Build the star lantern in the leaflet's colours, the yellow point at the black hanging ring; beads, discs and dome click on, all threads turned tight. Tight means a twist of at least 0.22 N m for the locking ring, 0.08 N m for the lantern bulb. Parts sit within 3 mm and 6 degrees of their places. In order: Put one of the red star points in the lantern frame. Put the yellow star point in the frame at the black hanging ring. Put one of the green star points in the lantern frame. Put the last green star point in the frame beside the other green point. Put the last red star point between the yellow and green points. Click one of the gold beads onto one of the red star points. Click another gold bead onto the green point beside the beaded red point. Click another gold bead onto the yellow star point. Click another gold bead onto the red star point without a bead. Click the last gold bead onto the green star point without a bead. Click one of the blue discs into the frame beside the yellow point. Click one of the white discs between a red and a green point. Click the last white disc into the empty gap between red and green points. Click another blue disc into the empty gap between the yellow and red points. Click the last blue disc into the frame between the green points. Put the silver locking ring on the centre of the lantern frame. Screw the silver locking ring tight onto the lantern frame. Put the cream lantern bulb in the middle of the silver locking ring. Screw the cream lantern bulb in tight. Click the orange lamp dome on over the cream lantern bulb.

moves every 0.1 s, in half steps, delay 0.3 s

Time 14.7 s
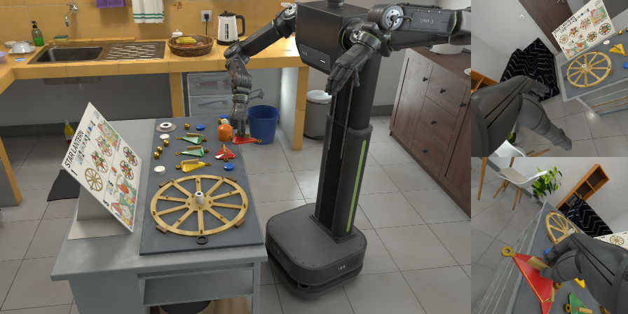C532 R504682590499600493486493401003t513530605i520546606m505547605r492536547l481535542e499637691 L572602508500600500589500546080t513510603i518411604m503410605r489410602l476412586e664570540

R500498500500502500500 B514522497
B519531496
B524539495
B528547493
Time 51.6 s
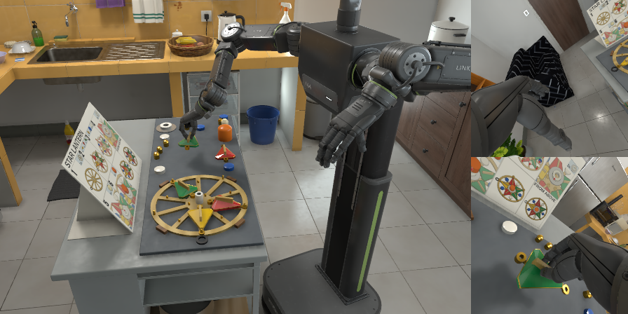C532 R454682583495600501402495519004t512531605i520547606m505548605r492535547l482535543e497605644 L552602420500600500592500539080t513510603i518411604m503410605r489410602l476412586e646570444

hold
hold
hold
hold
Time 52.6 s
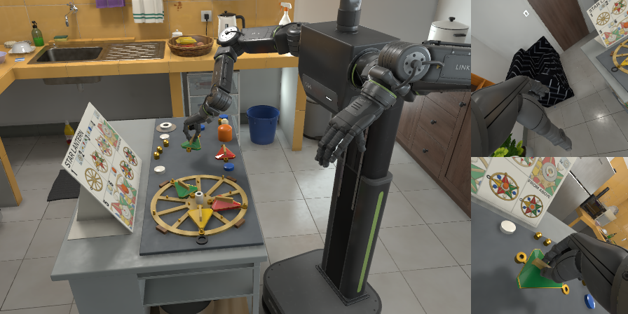C532 R457683581493600502404492529004t512531605i520547606m505548605r492535547l482535543e496607639 L551602419500600500592500539080t513510603i518411604m503410605r489410602l476412586e646570442

B510555475
B512559473
B512563471
B513565470
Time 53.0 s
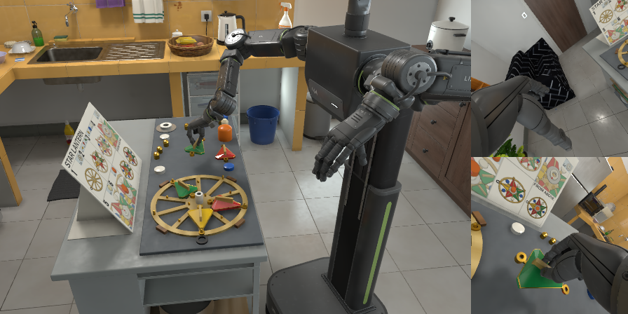C532 R462682572493600503406492533004t512531605i520547606m505548605r492535547l482535543e504607629 L548602405500600500594500534080t513510603i518411604m503410605r489410602l476412586e643570424

B513567470
B513566470
Ri498491496r499501500 B512563471
B512559472
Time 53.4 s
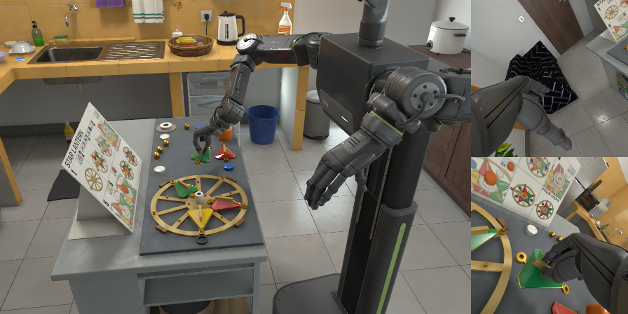C532 R469682557493600503409492541004t512531605i520547606m505548605r492535547l482535543e515607611 L541602384500600500597500526080t513510603i518411604m503410605r489410602l476412586e638570395

B511555475
B509548478
B507540482
B506532485
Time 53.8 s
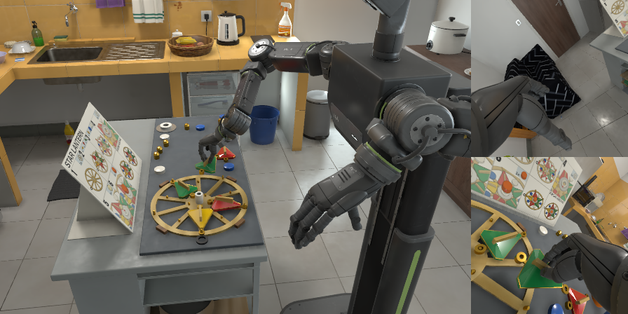C532 R474682540493600504413492548004t512531605i519546605m505548605r491536547l482535543e525607591 L533602362500600500598500518080t513510603i518411604m503410605r489410602l476412586e629570366

B504523489
B502513494
hold
hold
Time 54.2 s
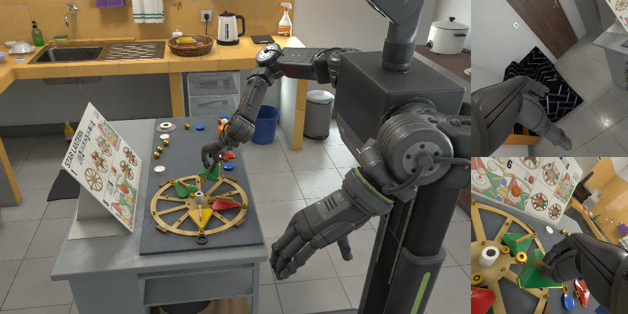C532 R477682530494600504415492553004t512531605i519547605m505548605r491536547l482535543e531607577 L526602348500600500599500513080t513510603i518411604m503410605r489410602l476412586e623570347

hold
hold
hold
R502512494
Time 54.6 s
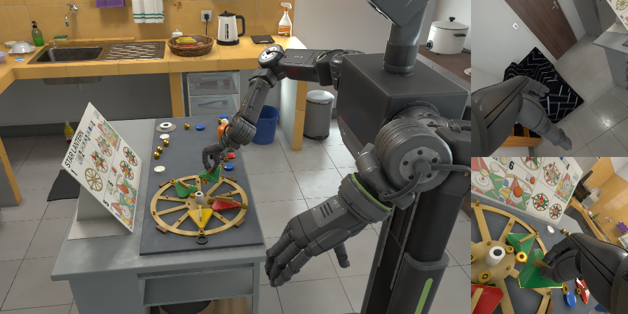C532 R478682528494600504416492554004t512531605i519547605m505548605r491536547l482535543e532607575 L524602347500600500599500512080t513510603i518411604m503410605r489410602l476412586e621570344

R503526492
R504542493
R505546496
R503534499
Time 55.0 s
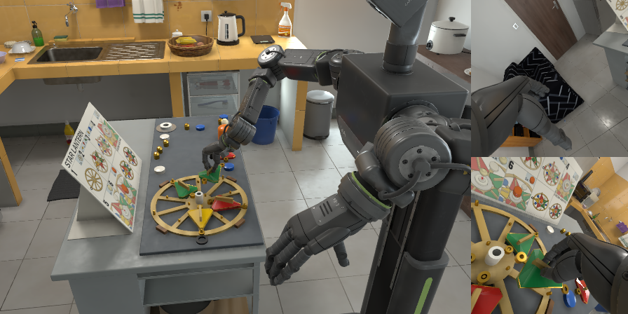C532 R478683528494600504416492554004t512531605i519547605m505548605r491536547l482535543e532607575 L524602346500600500599500512080t513510603i518411604m503410605r489410602l476412586e621570344

R503520499
hold
hold
hold
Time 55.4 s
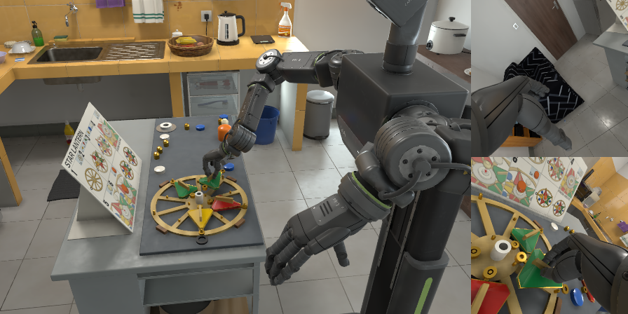C532 R478689527494600504416492554004t512531605i519546605m505548605r491536547l482535543e530610573 L524602347500600500599500512080t513510603i518411604m503410605r489410602l476412586e621570344

hold
hold
R502498504
hold
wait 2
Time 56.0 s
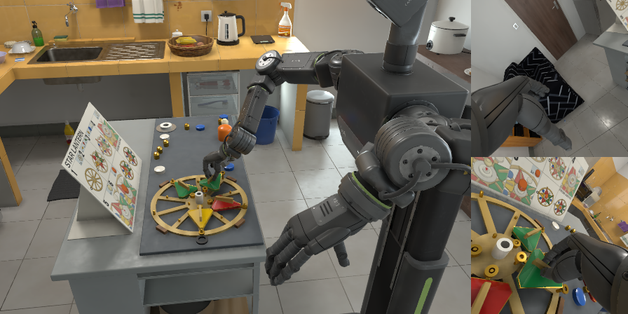C532 R478690527494600504416492554004t512531605i519546605m505548605r491536547l482535543e530611572 L524602347500600500599500512080t513510603i518411604m503410605r489410602l476412586e621570344

hold
R501502503496500495500
R499504504494502491500
hold
hold
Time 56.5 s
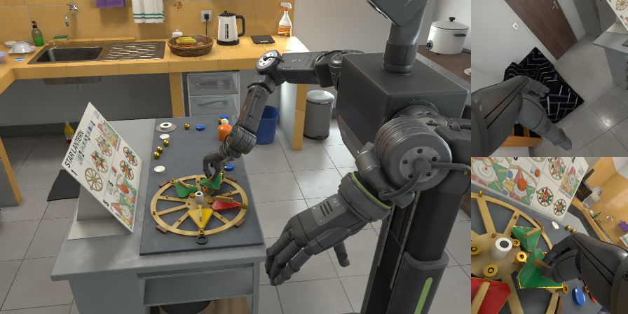C532 R478690527494600504416492554004t512531605i519546605m505548605r491536547l482535543e530611573 L524602347500600500599500512080t513510603i518411604m503410605r489410602l476412586e621570344

R501504503
R502506501498500499500
R502508501
R502510501
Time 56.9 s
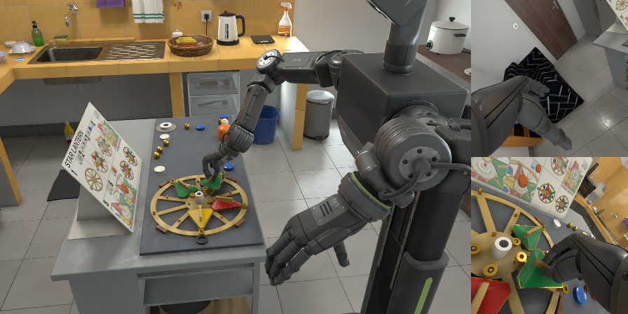C532 R478691528497600502416497554004t512531605i519546605m505548605r491536547l482535543e530610573 L524602347500600500599500512080t513510603i518411604m503410605r489410602l476412586e621570344

R502512501i499491497m500496499
R502514501
R502514501
R502516501
